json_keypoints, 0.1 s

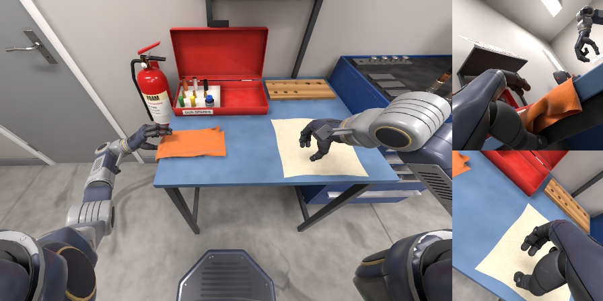R 405 -242 960, -1 0 -100, 99 12 -1, 35, tips 15 22 124, 24 72 125, 6 72 126, -10 40 66, -21 39 59. L 540 230 851, 21 -92 -34, -7 34 -94, 78, tips 15 0 124, 24 -94 126, 6 -93 125, -10 -40 66, -21 -39 59. Base. Head 0 52. Camera 108 0 1340, 61 0 -79, 0 -100 0
{"right": {"points": [406.2, -242.3, 1079.9, 377.8, -245.6, 960.2, 432.2, -238.8, 959.6], "thumb": [15.3, 22.0, 124.2], "index": [23.9, 72.1, 125.1], "middle": [6.1, 71.6, 125.7], "ring": [-10.1, 40.4, 65.9], "little": [-21.5, 38.9, 59.4]}, "left": {"points": [515.6, 339.5, 892.7, 536.8, 246.1, 805.2, 544.2, 213.1, 897.5], "thumb": [15.3, -0.3, 124.4], "index": [23.8, -93.8, 125.6], "middle": [6.2, -93.4, 125.4], "ring": [-9.8, -40.2, 65.8], "little": [-21.3, -38.7, 59.2]}, "base": [0.0, 0.0, 0.000], "head": [-0.001, 0.907]}

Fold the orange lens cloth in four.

{"right": {"thumb": [15.4, 22.7, 124.7], "index": [23.9, 72.2, 125.1], "middle": [6.1, 71.7, 125.7], "ring": [-10.2, 40.6, 65.9], "little": [-21.6, 39.3, 59.3]}, "left": {"points": [515.6, 340.5, 892.9, 537.2, 245.9, 809.0, 543.9, 215.4, 894.2], "thumb": [15.2, -4.2, 124.4], "index": [23.8, -90.6, 125.6], "middle": [6.2, -89.5, 125.4], "ring": [-9.9, -39.8, 65.9], "little": [-21.0, -38.8, 59.2]}, "base": [0.2, -0.2, 0.000]}
